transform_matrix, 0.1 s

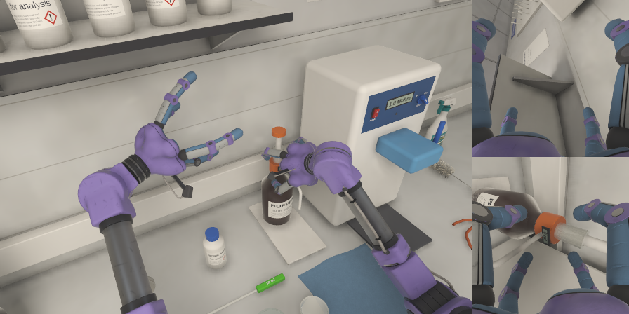R 763 -435 289, 79 -17 -59, 26 -78 57, 100, tips 0 -60 179, 59 0 179, 0 60 179, -61 0 179. L 783 -178 551, 17 -97 17, 3 -17 -99, 195, tips 0 109 179, 110 0 179, 0 -110 179, -110 0 179. Camera 213 120 903, 67 -45 -59, -60 -80 -6
right matrix: 0.562 0.258 0.786 0.763 0.600 -0.781 -0.173 -0.435 0.569 0.569 -0.593 0.289; gripper: 0.100; thumb: 0.000 -0.060 0.179; index: 0.059 0.000 0.179; middle: 0.000 0.060 0.179; ring: -0.061 0.000 0.179
left matrix: -0.985 0.029 0.168 0.783 -0.170 -0.168 -0.971 -0.178 0.000 -0.985 0.171 0.551; gripper: 0.195; thumb: 0.000 0.109 0.179; index: 0.110 0.000 0.179; middle: 0.000 -0.110 0.179; ring: -0.110 0.000 0.179

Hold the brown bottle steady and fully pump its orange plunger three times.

right matrix: 0.565 0.262 0.783 0.725 0.600 -0.781 -0.172 -0.427 0.566 0.567 -0.598 0.318; middle: 0.000 0.059 0.179; ring: -0.060 0.000 0.178
left matrix: -0.985 0.029 0.168 0.783 -0.171 -0.169 -0.971 -0.178 0.000 -0.985 0.171 0.551; thumb: 0.000 0.110 0.179
